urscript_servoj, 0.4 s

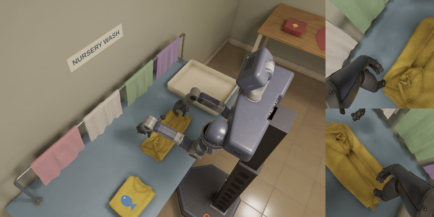R joints -14 4 0 102 1 -81 -2, 418 -107 892, -21 -6 -98, 94 28 -21, 24, tips 15 27 124, 24 66 125, 6 66 125, -10 40 66, -21 40 59. L joints -32 24 42 87 -3 -83 -32, 503 162 905, -20 7 -98, -91 36 21, 23, tips 15 -28 124, 24 -66 125, 6 -66 125, -10 -40 66, -22 -39 59. Torso joints 698. Base. Camera -16 781 2218, 34 -51 -79, -82 -58 3
servoj([-0.2478, 0.0709, 0.0045, 1.7782, 0.0207, -1.4158, -0.0394]) # right
rq_move(192) # right
set_thumb([0.015, 0.027, 0.124]) # right
set_index([0.024, 0.066, 0.125]) # right
set_middle([0.006, 0.066, 0.125]) # right
set_ring([-0.010, 0.040, 0.066]) # right
set_little([-0.021, 0.040, 0.059]) # right
servoj([-0.5603, 0.4183, 0.7269, 1.5130, -0.0464, -1.4550, -0.5565]) # left
rq_move(193) # left
set_thumb([0.015, -0.028, 0.124]) # left
set_index([0.024, -0.066, 0.125]) # left
set_middle([0.006, -0.066, 0.125]) # left
set_ring([-0.010, -0.040, 0.066]) # left
set_little([-0.022, -0.039, 0.059]) # left
set_torso([0.698])
set_base([0.000, 0.000, 0.0000])

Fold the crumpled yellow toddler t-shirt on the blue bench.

servoj([-0.2648, 0.0428, -0.0128, 1.8286, 0.0268, -1.4007, -0.0579]) # right
rq_move(191) # right
set_thumb([0.015, 0.028, 0.124]) # right
servoj([-0.5187, 0.4169, 0.7312, 1.5350, 0.0153, -1.4730, -0.6686]) # left
set_middle([0.007, -0.066, 0.125]) # left
set_little([-0.021, -0.039, 0.059]) # left
set_base([0.000, 0.000, -0.0005])
